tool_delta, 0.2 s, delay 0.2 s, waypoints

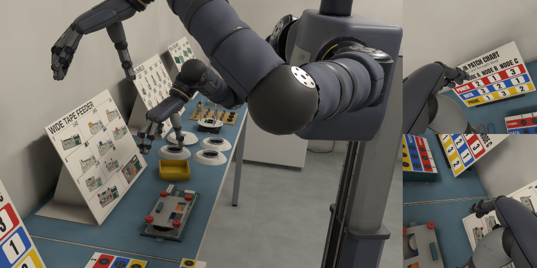R -68 480 1178, 3 100 -9, -81 -3 -59, 96, tips 15 -12 123, 24 105 124, 6 106 125, -10 40 66, -22 39 60. L -168 197 801, 0 100 0, 99 0 10, 96, tips 15 12 123, 21 -106 124, 4 -106 125, -13 -107 122, -28 -104 102. Base. Camera 699, 3 35 94, 100 -7 0

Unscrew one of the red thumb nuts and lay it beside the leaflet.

R495463537500500500500t500500500i499500500m500500500r500500500l500500500 L500500499 B500500500
